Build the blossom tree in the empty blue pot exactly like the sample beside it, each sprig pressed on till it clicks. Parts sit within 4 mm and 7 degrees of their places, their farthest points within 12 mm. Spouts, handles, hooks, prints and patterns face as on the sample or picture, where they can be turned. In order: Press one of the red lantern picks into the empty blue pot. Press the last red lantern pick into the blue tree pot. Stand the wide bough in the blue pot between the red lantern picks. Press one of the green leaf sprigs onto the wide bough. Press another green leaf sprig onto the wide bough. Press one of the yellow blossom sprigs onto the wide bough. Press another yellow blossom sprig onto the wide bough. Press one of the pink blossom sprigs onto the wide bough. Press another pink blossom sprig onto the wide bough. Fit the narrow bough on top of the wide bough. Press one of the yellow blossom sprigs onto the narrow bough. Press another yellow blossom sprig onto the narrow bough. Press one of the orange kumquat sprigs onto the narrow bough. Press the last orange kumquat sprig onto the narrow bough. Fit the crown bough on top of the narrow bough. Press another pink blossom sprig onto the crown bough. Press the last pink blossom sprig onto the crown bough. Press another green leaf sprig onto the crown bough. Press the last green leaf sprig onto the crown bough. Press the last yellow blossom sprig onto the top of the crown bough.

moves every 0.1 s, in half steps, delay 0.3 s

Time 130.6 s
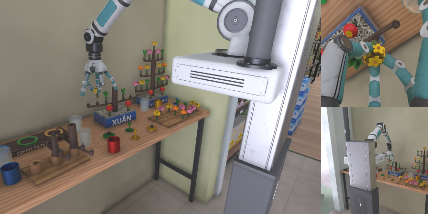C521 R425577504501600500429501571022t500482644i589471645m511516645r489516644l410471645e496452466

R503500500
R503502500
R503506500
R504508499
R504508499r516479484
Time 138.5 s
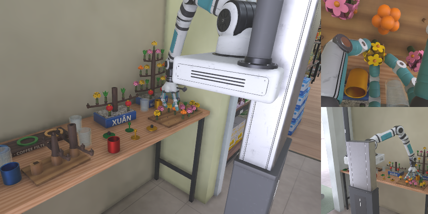C521 R520612558500600500400500495031t500478648i612464630m514519648r486519647l388463630e538462507

R478450494500510500500t500524484i493502505m486480486r514481487l506502505
R456444485500518500500t500525483i494502505m486480485r514480486l506502505
R429440479500528500500i494502505l506502505
R412440474500536500500i494502504l506502504
R404442472500538500500r513482487l506502504
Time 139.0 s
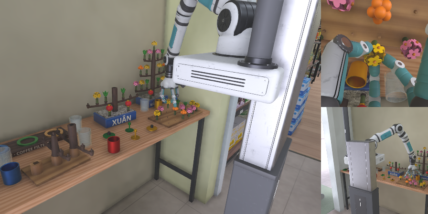C521 R517604557500600500400500500022t500482645i605466636m511516645r489516645l394466635e537457505

R404444472498540501500i498501501l506502504
R402446474498540501500l507502504
R402448474501540502500
R401454472501540502500
R404458472498540501500l503501501
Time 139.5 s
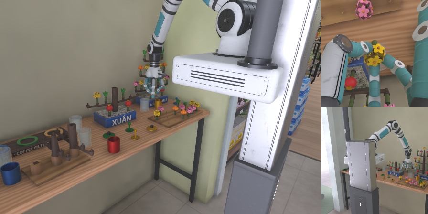C521 R492589550500600500406500533022t500482644i595469643m511516645r489516645l403468641e527448495

R416466475498536501500
R431476482500530500500l503501501
R453490488500520500500
R474500492498512501500
R489502496
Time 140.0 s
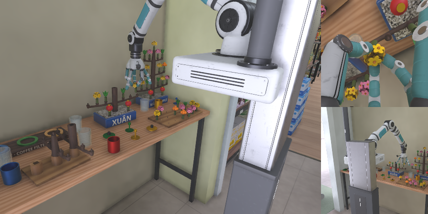C521 R467578544501600500423500564022t500482644i595469643m511516645r489516645l409470644e517446487

hold
R503500500501500502500
hold
hold
hold
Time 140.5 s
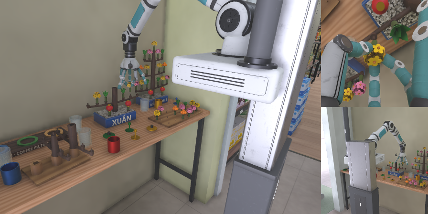C521 R461578542501600500428501570022t500482644i595469643m511516645r489516645l410471645e514448485

hold
hold
R504498499
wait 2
Rr514482486
hold
R502500499
R502504499
R503508500
R504510499
